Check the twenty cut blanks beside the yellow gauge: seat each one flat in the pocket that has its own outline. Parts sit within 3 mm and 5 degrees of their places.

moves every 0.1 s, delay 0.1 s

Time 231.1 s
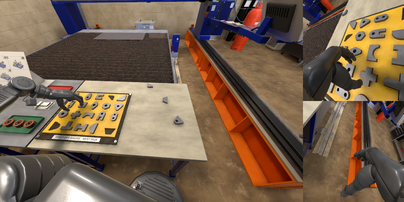C547 R622585272500600500534500594096t515488623i521606624m504606625r487607622l472604602e619531171 L385619349499600500420499440056t515489624i524418625m507418625r490459564l478460557e368565262 E520545

L555500511500508499500r500500501
L556500512500508500500
L554499511500507500500
L554499511500507499500l501501500
L554500510500508499500
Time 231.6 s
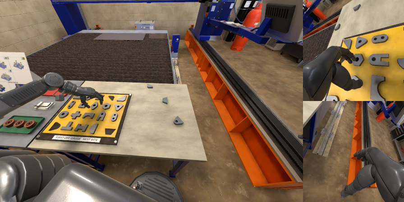C547 R621586272500600500534500594096t515488623i521606624m504606625r487607622l472604602e619531171 L413619355499600500412499452056t515489624i524418625m507418625r490459566l478460559e369561274 E520545

L555500511500508500500
L554499511500507500500
L555499511501507500500
L554500511501508500500
L555499511500508499500e525489540
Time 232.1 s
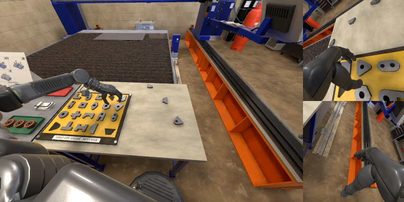C547 R621586272500600500534500594096t515488623i521606624m504606625r487607622l472604602e618531171 L441619360500600500407499464056t515489624i524418625m507418625r490460566l479461559e376555292 E520545

L554499511500507499500e528489539
L554499511501507500500e532489538
L554500510501508500500e535492536
L555499511500508499500e539494535
L554500511500508500500
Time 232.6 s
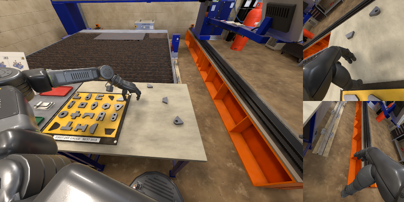C547 R621586272500600500534500594096t515488623i521606624m504606625r487607622l472604602e618531171 L470619365500600500402500478056t515489624i524418625m507418625r490460566l479461559e392550312 E520545

L554499511500507500500
L554499510500507500500
L554499510501508499500e546502524
L553499510501508499500e548502521
L547500509500507500500
